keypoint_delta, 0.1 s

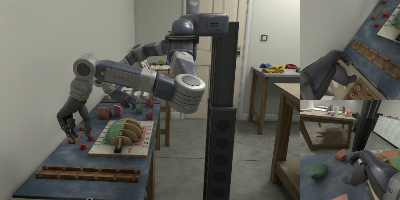R -126 492 1579, 35 86 36, 82 -9 -57, 48, tips 15 15 124, 23 78 125, 6 78 125, -10 40 66, -21 39 60. L -230 352 831, 23 97 -10, 88 -26 -41, 40, tips 15 -19 125, 24 -74 126, 6 -74 126, -10 -40 66, -21 -39 60. Base. Camera 553, 0 27 96, 100 1 0

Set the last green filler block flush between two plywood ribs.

R536498536462499502480498539t500500500i500500500m500500500r500500500l500500500 L500500500496501502504499498t500500500i500500500m500500500r500500500l500500500 B500500500
